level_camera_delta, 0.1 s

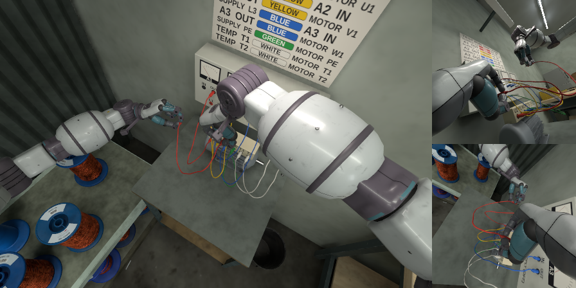R 67 546 347, 37 92 -12, -68 35 64, 0, tips 25 44 134, 27 70 135, 9 56 79. L -79 660 506, 91 34 -24, -36 93 -6, 0, tips 24 -44 133, 27 -70 135, 9 -55 79. Base. Camera 879, 7 85 53, 100 -8 0

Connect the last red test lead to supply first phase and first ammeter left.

R494485545497490497500t501505498i500496498m500500500 L524487525504509489500t501495498i501505498m500500500 B500500500
